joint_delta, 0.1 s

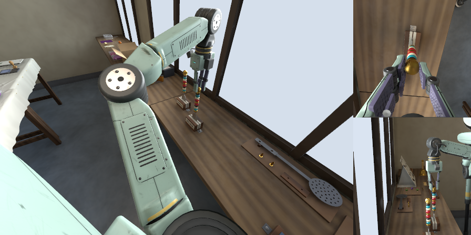R joints -64 115 81 74 68 105 -82, 743 216 1035, 0 1 -100, -92 40 0, 23. Torso joints 602. Base. Camera 229 41 1337, 64 36 -68, 49 -87 0

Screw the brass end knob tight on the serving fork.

R503483477500522516743489 B500500500
